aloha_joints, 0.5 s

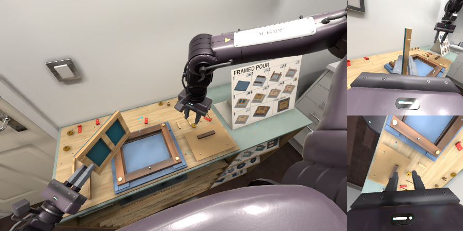R joints 124 47 -128 116 -70 15 29, 434 -219 171, 0 -1 -100, 82 58 0, 36. L joints -32 84 -35 126 41 24 52, 379 178 156, 71 -70 0, -70 -71 8, 13. Torso joints 821. Base. Camera 125 -26 636, 58 -22 -78, -35 -94 0
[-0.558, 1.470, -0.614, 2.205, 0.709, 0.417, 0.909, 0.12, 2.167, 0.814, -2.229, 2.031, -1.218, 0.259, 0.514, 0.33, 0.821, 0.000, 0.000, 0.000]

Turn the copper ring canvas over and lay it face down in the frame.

[-0.301, 1.314, -0.532, 2.061, 0.171, 0.637, 1.604, 0.00, 2.153, 0.783, -2.211, 2.032, -1.203, 0.261, 0.492, 0.33, 0.821, 0.000, 0.000, 0.000]
